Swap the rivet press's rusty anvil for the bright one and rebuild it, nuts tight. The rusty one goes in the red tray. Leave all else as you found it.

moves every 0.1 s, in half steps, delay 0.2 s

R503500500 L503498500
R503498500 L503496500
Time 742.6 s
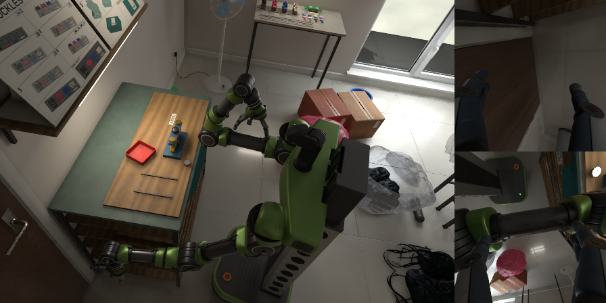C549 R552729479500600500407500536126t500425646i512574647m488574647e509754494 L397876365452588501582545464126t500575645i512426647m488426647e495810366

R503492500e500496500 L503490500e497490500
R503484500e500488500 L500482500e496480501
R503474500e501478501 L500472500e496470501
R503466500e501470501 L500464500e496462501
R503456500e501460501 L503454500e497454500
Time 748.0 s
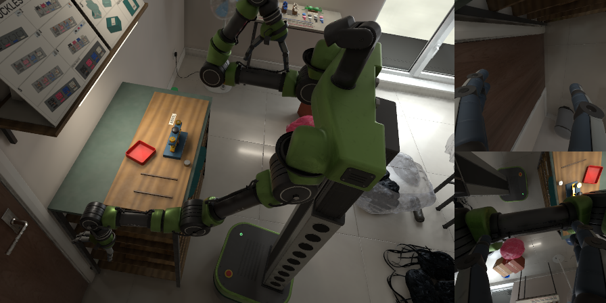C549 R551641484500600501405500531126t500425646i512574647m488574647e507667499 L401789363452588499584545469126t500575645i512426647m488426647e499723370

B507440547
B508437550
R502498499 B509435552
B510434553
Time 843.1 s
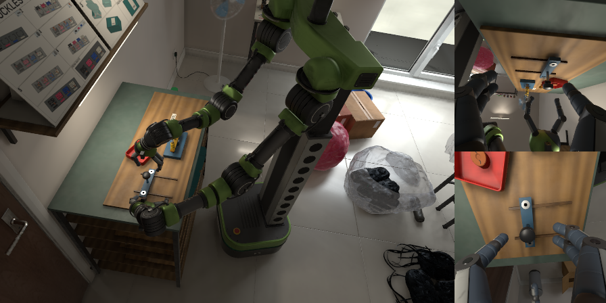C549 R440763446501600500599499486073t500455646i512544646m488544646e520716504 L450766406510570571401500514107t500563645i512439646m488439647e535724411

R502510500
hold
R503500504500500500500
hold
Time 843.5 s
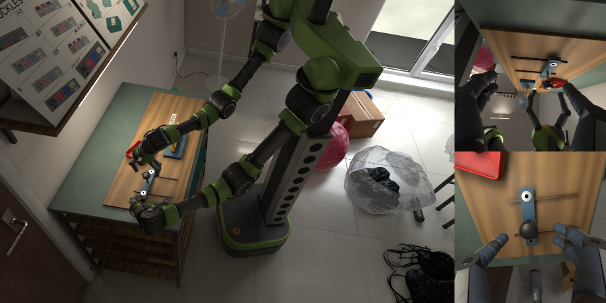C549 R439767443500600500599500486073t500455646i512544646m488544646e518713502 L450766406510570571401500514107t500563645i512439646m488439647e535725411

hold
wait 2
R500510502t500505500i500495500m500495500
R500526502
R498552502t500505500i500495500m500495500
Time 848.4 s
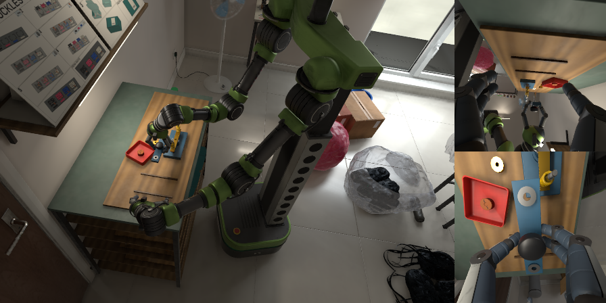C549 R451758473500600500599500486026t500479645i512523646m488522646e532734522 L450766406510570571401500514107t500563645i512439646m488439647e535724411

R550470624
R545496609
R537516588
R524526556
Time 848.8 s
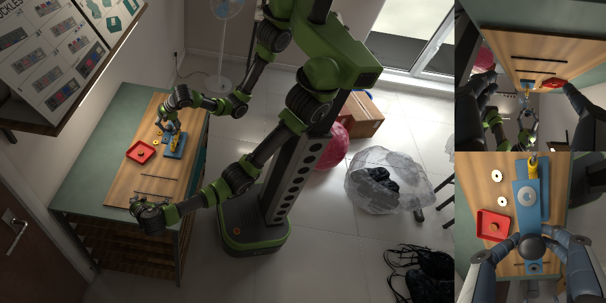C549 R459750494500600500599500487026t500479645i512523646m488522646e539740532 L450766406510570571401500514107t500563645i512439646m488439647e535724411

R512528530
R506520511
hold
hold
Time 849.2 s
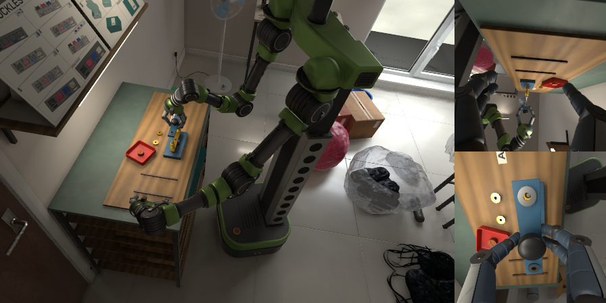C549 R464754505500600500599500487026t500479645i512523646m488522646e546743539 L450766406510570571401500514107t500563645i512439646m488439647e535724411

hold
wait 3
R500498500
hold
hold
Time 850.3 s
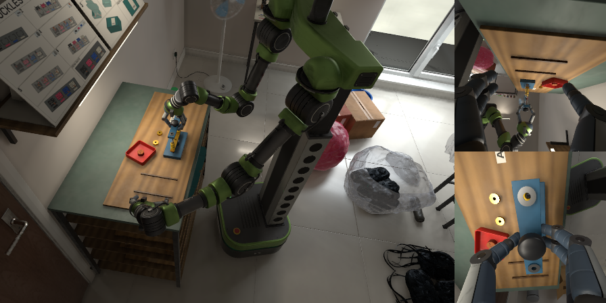C549 R464756505500600501599500486026t500479645i512522646m488522646e547744540 L450766406510570571401500514107t500563645i512439646m488439647e535724411

R505514503501496496500
R505520503
R504518501502498498500
R502516502502500498500
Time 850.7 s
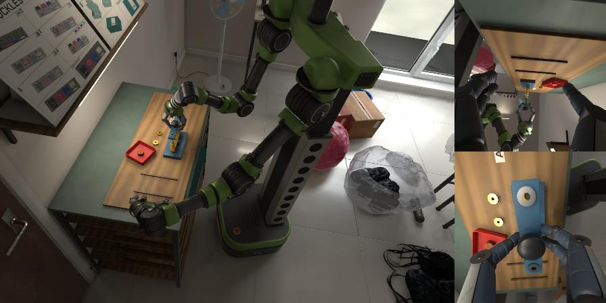C549 R464758505502600501599498488026t500479645i512522646m488522646e547744540 L450766406510570571401500514107t500563645i512439646m488439647e535724411

R502516502
R502516502
R502516502
R502516502
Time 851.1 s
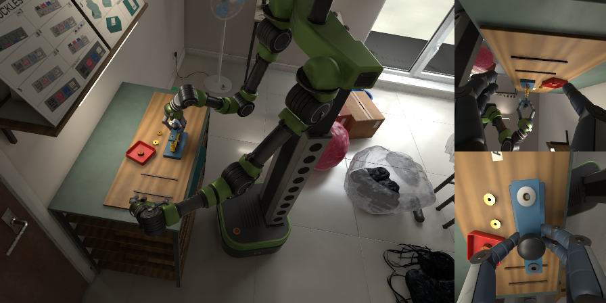C549 R464762505503600502599497488026t500479645i512522646m488522646e548744540 L450766406510570571401500514107t500563645i512439646m488439647e535724411

R502516502
R502516502
R502514502
R502514502
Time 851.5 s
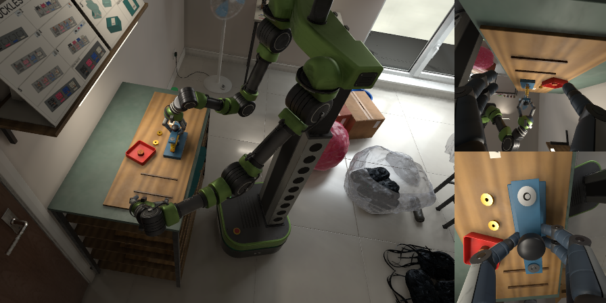C549 R464765505503600502599497488026t500479645i512522646m488522646e549744541 L450766406510570571401500514107t500563645i512439646m488439647e535724411

R502512502
R502508502
hold
hold
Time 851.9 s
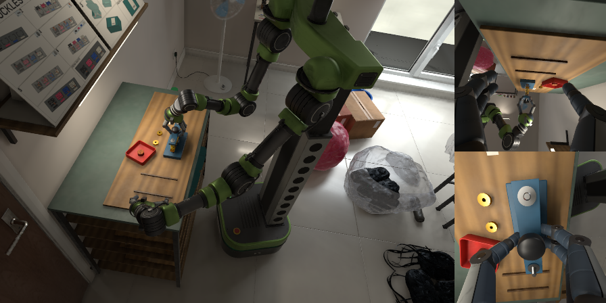C549 R464768505503600502599497488026t500479645i512522646m488522646e550745542 L450766406510570571401500514107t500563645i512439646m488439647e535724411

hold
R501500504t500516495i500485495m500485495 L505498515t500503500i500497500m500496500
Rt500506499i500495499m500495499 L507498533t500504500i500495500m500495500
R503500504t500499500i500501500m500501500 L511500563
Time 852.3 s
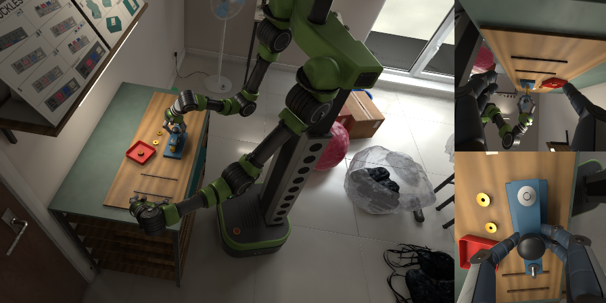C549 R464769505503600502599497488026t500479645i512522646m488522646e550745542 L450766406510570571401500514107t500563645i512439646m488439647e535724411

R502498502t500498500i500502500m500502500 L516502589
R502488502t500497500i500503500m500503500 L520502614
R500472502t500496500i500504500m500504500 L521502630
R500446502t500488500i500511500m500511500 L523502640
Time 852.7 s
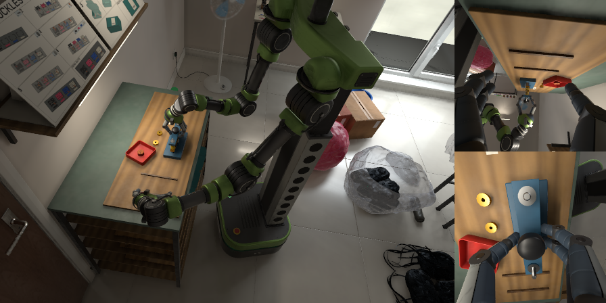C549 R464769505503600502599497488031t500476646i512524647m488524647e550745542 L452767416510570571401500514116t500567645i512434646m488434647e538729416

R500426502t500488500m500510500 L523504642500498500500
R496420503 L525504642
R486430503 L525502638
R460454504 L523502628
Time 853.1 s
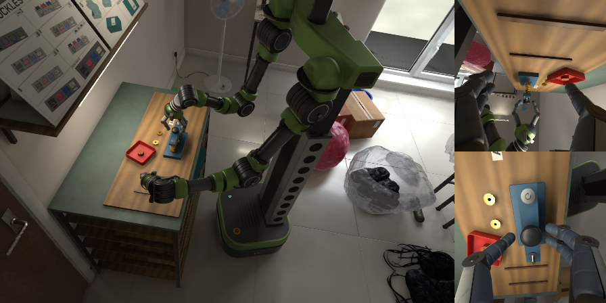C549 R464760505503600502599497488051t500465646i512534647m488534647e548744540 L455767439510570571401500514116t500567645i512434646m488434647e546736427

R433476504 L519502612
R422498506498500502500 L514502587
R426512505 L511500561
R438532505 L505500536
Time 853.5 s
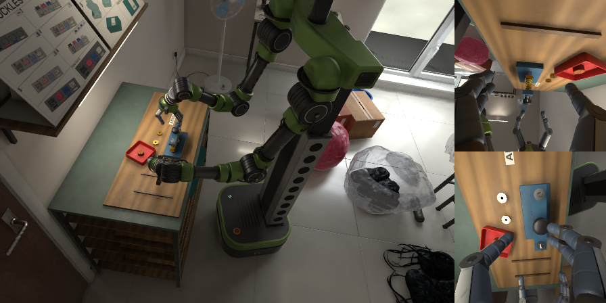C549 R456753506503600502599497488055t500463646i512535647m488535647e540741537 L459768460510570570401500514116t500567645i512434646m488434647e554741436

R448552505
R456580503498502502500 L503498505
R460602502
R466610503499502504500
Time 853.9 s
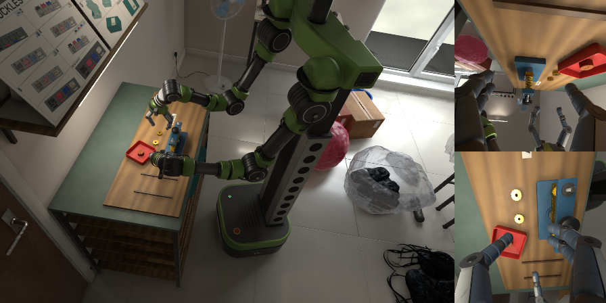C549 R445759507502600501599498488055t500463646i512535647m488535647e534739536 L459768466510570571401500514116t500567645i512434646m488434647e556742439

R474604503
R484582503
R492558502498500502500
R496532501
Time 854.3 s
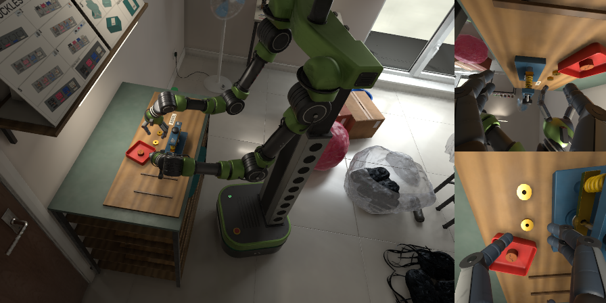C549 R439776507501600501599499487055t500463646i512535647m488535647e534739537 L459768466510570571401500514116t500567645i512434646m488434647e556742439

hold
R502504502
hold
hold
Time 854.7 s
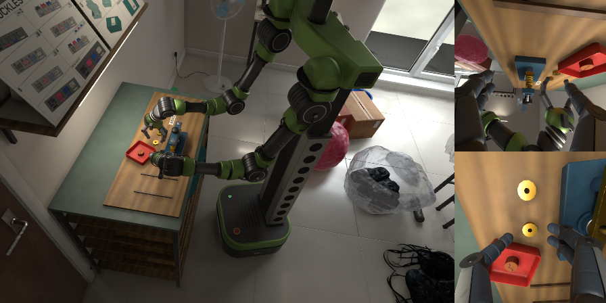C549 R438782507501600500599499487055t500463646i512535647m488535647e535739538 L459768466510570571401500514116t500567645i512434646m488434647e556742439

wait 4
L504498499
hold
hold
hold
R500514498t500504500i500495500m500496500
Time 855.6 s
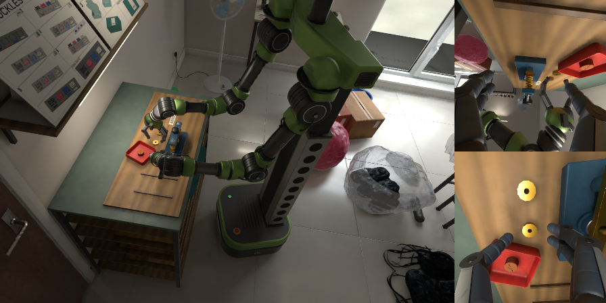C549 R438782507500600500599500487055t500463646i512535647m488535647e535739538 L460768466510570571401500514116t500567645i512434646m488434647e556742439

R497530496t500505500m500495500
R497540496t500505500i500495500m500495500
R500540498t500505500i500494500m500495500
R500528500t500506500i500494500m500495500
Rt500506500i500494500m500494500
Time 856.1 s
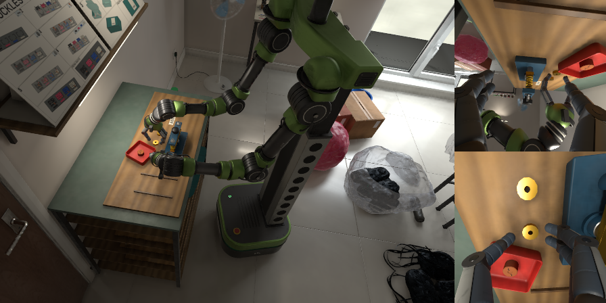C549 R438786507501600500599499487047t500467646i512531647m488531647e535739538 L460768466510570571401500514116t500567645i512434646m488434647e556742439

Rt500506500i500494500m500494500
Rt500506500i500494500m500495500
Rt500506500i500494500m500494500
Rt500506500i500494500m500494500
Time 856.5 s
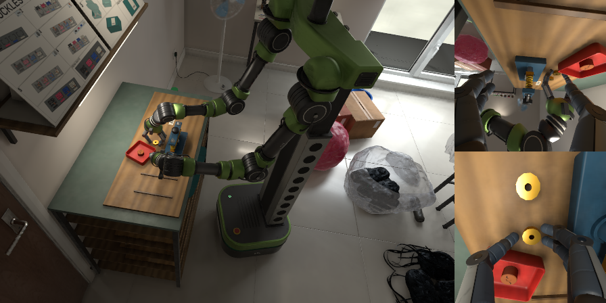C549 R437790506500600500599500487034t500473646i512524647m488525647e535739538 L460768466510570571401500514116t500567645i512434646m488434647e556742439

Rt500506500i500494500m500494500
Rt500503500i500494500m500494500
Rt500504499i500497499m500498499
Rt500508497i500495498m500495498
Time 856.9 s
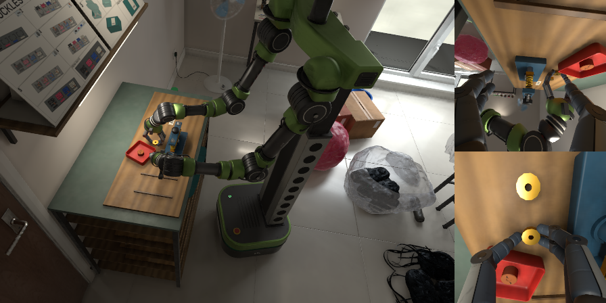C549 R437790506500600500599500487023t500478646i512518647m488519647e535739538 L460768466510570571401500514116t500567645i512434646m488434647e556742439

Rt500512495i500492496m500493496
Rm500492497
R504492501t500512496i500491497m500491497
R504478501t500508498i500494498m500493498
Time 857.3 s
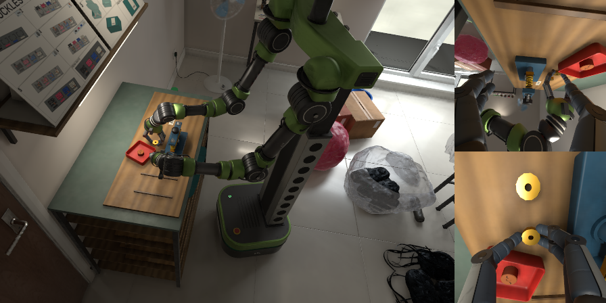C549 R438790506500600500599500487021t500480645i512517647m488519647e535739538 L460768466510570571401500514116t500567645i512434646m488434647e556742439

R504452499
R507424494
R516400489
R527384484
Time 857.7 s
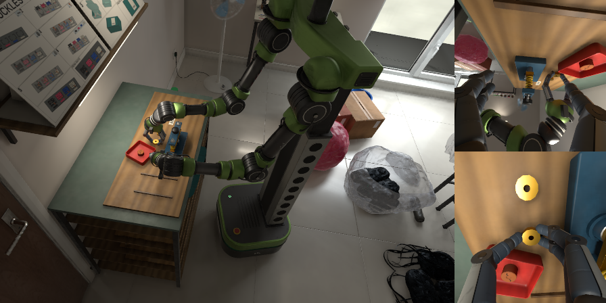C549 R438787506500600500599500487021t500480645i512517647m488519647e535739538 L459768466510570571401500514116t500567645i512434646m488434647e556742439

R545380472t500510497i500492498m500492498
R567388459t500511496i500491497m500491497
R583404448m500490497 L501504506
R593422444 L503512514
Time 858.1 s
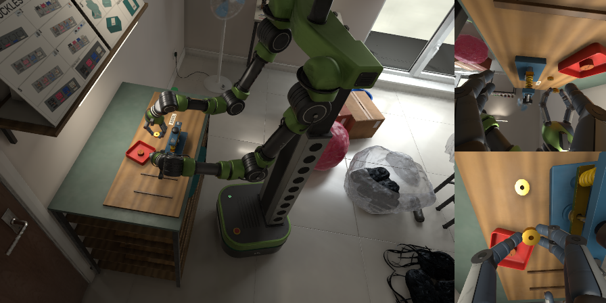C549 R442769504500600500599500487021t500480645i512517647m488519647e534739536 L460768466510570571401500514116t500567645i512434646m488434647e556742439

R589444447 L506526527
R577472455 L507542545
R555498468 L510556559
R531516483 L510566567
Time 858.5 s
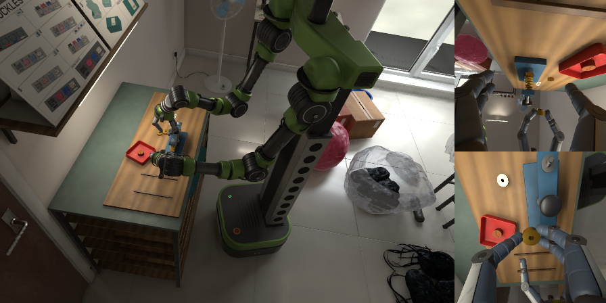C549 R456755495500600500599500487020t500481645i512517647m488519647e538740533 L460770468510570571401500514116t500567645i512434646m488434647e557742439

R515522493 L510568567
R506516499 L510562565
Rt500507498i500493498m500492498 L509552555
L509538541
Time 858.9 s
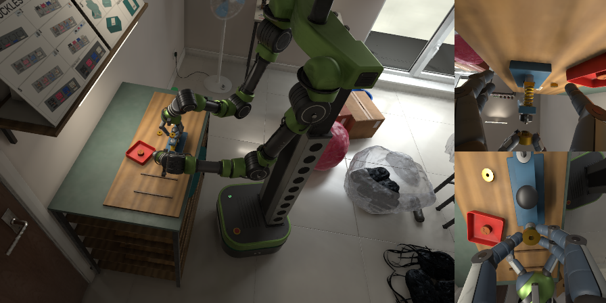C549 R462756491500600500599500487020t500481645i512517647m488519647e542741533 L461780478510570571401500514116t500567645i512434646m488434647e559743442

L508526527
hold
hold
hold
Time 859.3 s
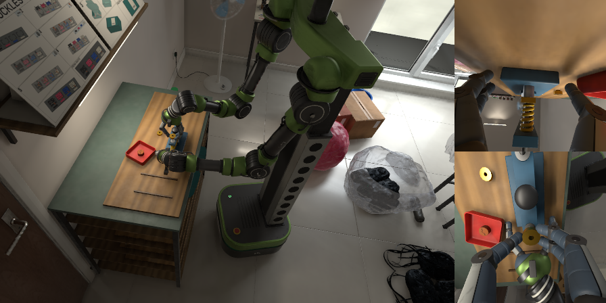C549 R462757491501600500599500487021t500480645i512517647m488519647e542741533 L462788486510570571401500514116t500567645i512434646m488434647e560743444

hold
R500500500
R500504500
R500506498
R500506500
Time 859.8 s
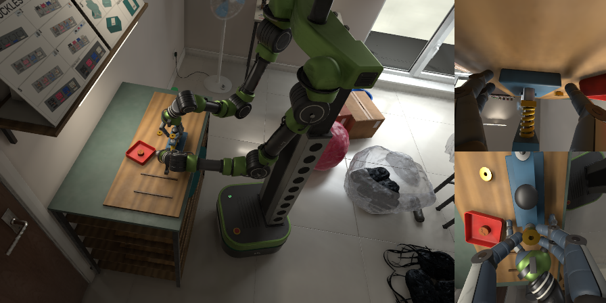C549 R462758491501600500599499487021t500480645i512517647m488519647e542741533 L462789486510570571401500514116t500567645i512434646m488434647e561744444

R500506500
R502508502
R502510502
R502512502
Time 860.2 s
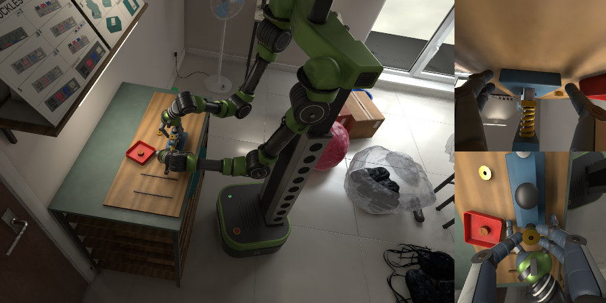C549 R462759490501600500599500487021t500480645i512517647m488519647e542741533 L462789486510570571401500514116t500567645i512434646m488434647e561744444

R502512500
R502512500
hold
hold
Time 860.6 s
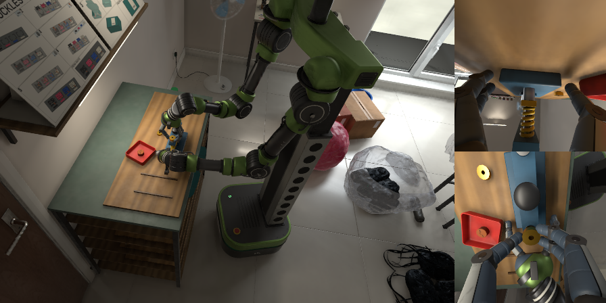C549 R462761490501600500599499487021t500480645i512517647m488519647e543741534 L462789486510570571401500514116t500567645i512434646m488434647e561744444

R502500500
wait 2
R502500500t500504499i500497499m500496499 Lt500490500i500509500m500508500
R502502500t500501500i500499500m500499500 Lt500486501i500513500m500512500
R502500500t500499500i500501500m500502500 Lt500487500i500512500m500512500
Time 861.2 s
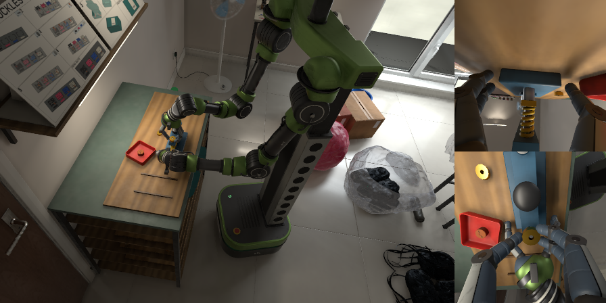C549 R462762490501600500599499487021t500480645i512517647m488519647e543742534 L462789486510570571401500514116t500567645i512434646m488434647e561743444

R504498499t500497500i500503500m500503500 Lt500487500i500512500m500512500
R510498498t500496500i500504500m500504500 Lt500489500i500512500m500512500
R518498498t500492500i500509500m500508500 Lt500493500i500505500m500504500
R528500498t500484500i500516500m500515500 Lt500477498i500518500m500515500
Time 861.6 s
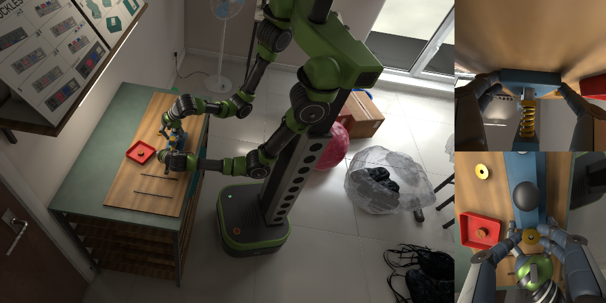C549 R462762490500600500599500487025t500478646i512519647m488521647e544742534 L462789486510570571401500514088t500552645i512447646m488448647e561743444

R534500497t500475498i500522499m500521499 Lt500461493i500530498m500528498
R536500497t500467497i500525499m500525499 L502502500t500456490i500535496m500533496
R534500497t500472499i500527500m500527500 L502504500t500455489i500538495m500535495
R528500496i500522500m500521500 L504506499500500502500t500455488i500540494m500531496
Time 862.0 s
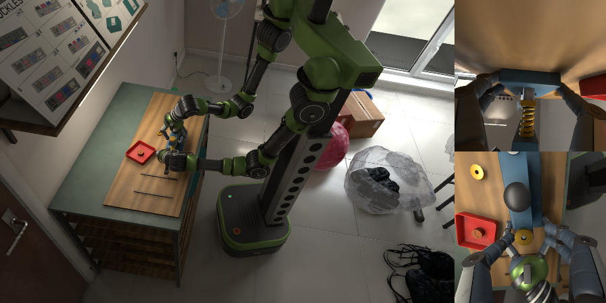C549 R466762490500600500599500487056t500462646i512534647m488535647e546743535 L462789487510570571401500514083t500550645i512449646m488450647e560743444

R520500498t500494501 Lm500529496
hold
hold
hold
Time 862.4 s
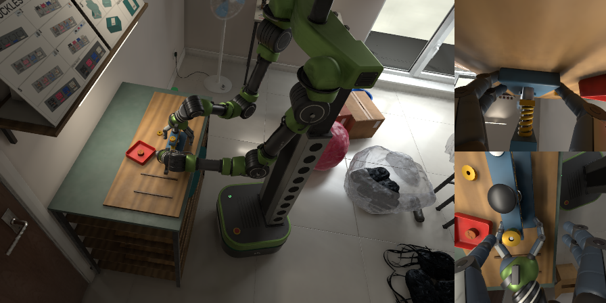C549 R470762489500600500599500487111t500434645i512562647m488562647e549743536 L462788487511569571401502514080t500548645i512448646m488454646e559743444

hold
hold
hold
R502498498
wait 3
R516500509
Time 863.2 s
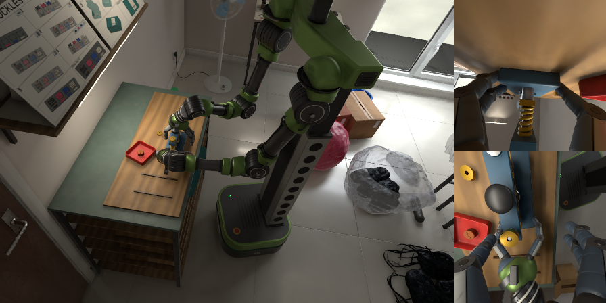C549 R471762489501600500599500487112t500435645i512564647m488563647e549743536 L462788487511569571401502514080t500548645i512448646m488454646e559743444

R531500520
R546500527
R556498523
R560500504
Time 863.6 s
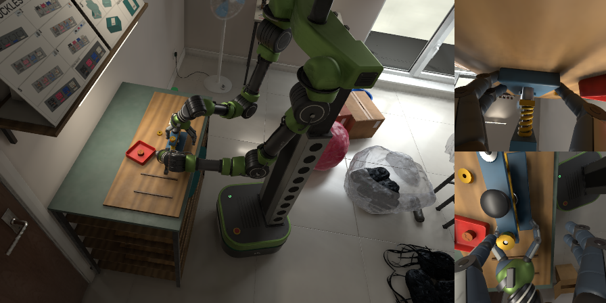C549 R473763491500600500599500487112t500435645i512564647m488563647e550744537 L462788487511569571401502514080t500548645i512448646m488454646e559743444

R558500482t500504501
R540498455500500500500t500506502
R516498438t500507502
R483500436t500505501
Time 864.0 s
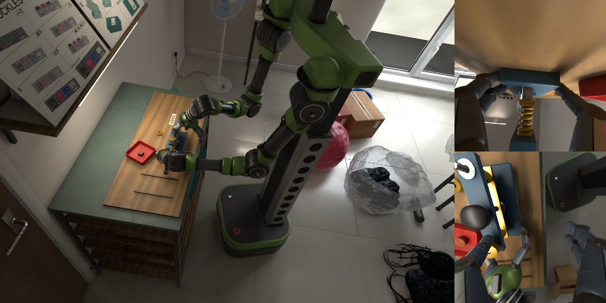C549 R482763492500600501599500485114t500432645i512564647m488563647e556746541 L462788487511569571401502514080t500548645i512448646m488454646e559743444

R458502454
R446500487t500498500
R447498519t500495499
R464498544t500493499
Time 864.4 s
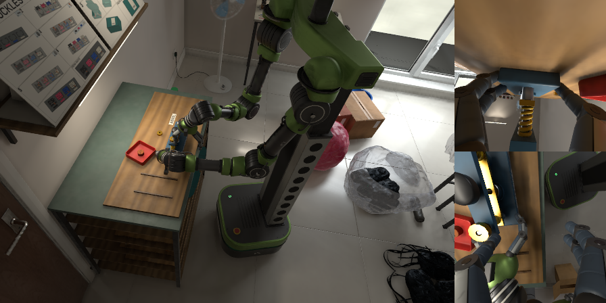C549 R480763483500600501599500486104t500442647i512564647m488563647e553744536 L462788486511569572401502514080t500548645i512448646m488454646e559743444

R486498560t500491498
R519500561t500494498
R546500546
R558500514
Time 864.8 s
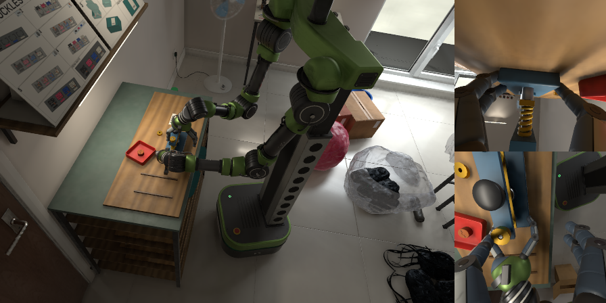C549 R474763489500600500599500488114t500432645i512564647m488563647e551744537 L462788487511569572401502514080t500548645i512448646m488454646e560743444

R558500484t500505502
R540500457t500507502
R516500439t500508503
R485500436t500507502
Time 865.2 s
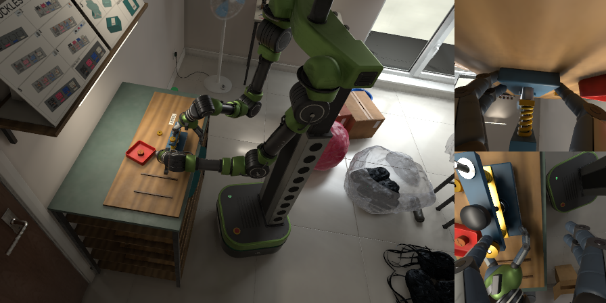C549 R482763492500600501599500485117t500430644i512564647m488563647e556746541 L462788487511569571401502514080t500548645i512448646m488454646e559743444

R458502447
R445500483
R446500517t500494499
R464500544t500493498
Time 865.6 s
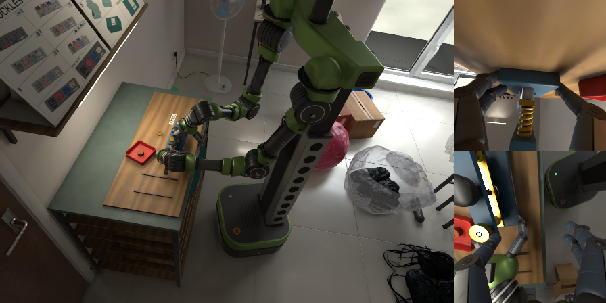C549 R480763483500600501599500486104t500442647i512564647m488563647e553744536 L462788486511569572401502513080t500548645i512448646m488454646e559743444

R486500562t500491498
R519500563t500494498
R546498546
R558498514
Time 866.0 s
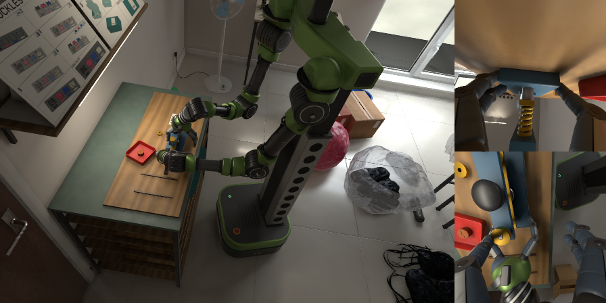C549 R474763489500600500599500488114t500432645i512564647m488563647e551744537 L462788486511569572401502513080t500547645i512448646m488454646e560743444

R558500484t500505501
R538500457t500506502
R516500439t500507502
R485500436t500507502
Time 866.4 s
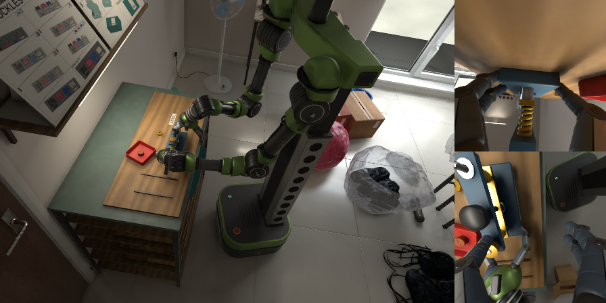C549 R482763492500600501599500485116t500430644i512564647m488563647e557746541 L462788486511569571401502514080t500548645i512448646m488454646e559743444

R456504448
R443502483t500498500
R446500517t500494499
R465498546t500492499
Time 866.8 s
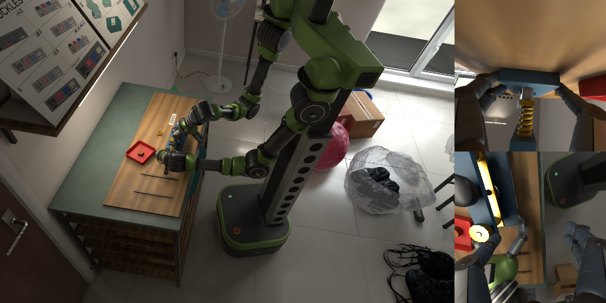C549 R480763483500600501599500486104t500443647i512564647m488563647e554745537 L462788486511569572401502513080t500548645i512448646m488454646e559743444

R488498562t500491499
R519500561t500494499
R546500544
R558500513t500502500
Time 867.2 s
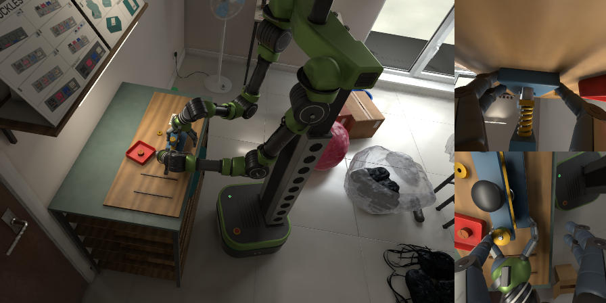C549 R474763489500600500599500488115t500432645i512564647m488563647e551744537 L462788486511569572401502513080t500547645i512448646m488454646e560743444

R558500484t500505501
R538500457t500507501
R518498439t500508502 L504506501
R498498433t500506502
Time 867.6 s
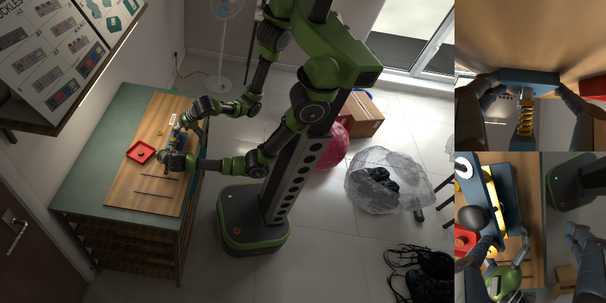C549 R482764492500600501599500485116t500430644i512564647m488563647e557746541 L462788486511569571401502513080t500547645i512448646m488454646e559743444

R481502441t500501500
R461500467t500499500
R442500496t500498500
R439498531t500498500
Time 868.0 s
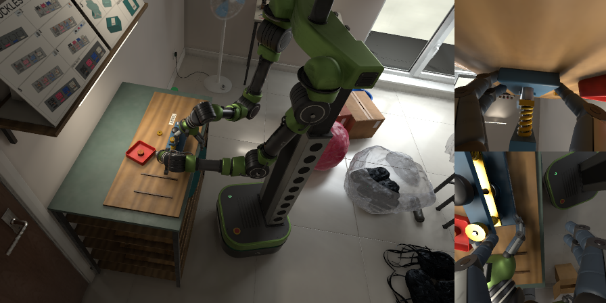C549 R482764482500600501599500486108t500438646i512564647m488563647e554745537 L462788486511569572401502513080t500547645i512448646m488454646e559743444

R446498554
R467498548
hold
hold
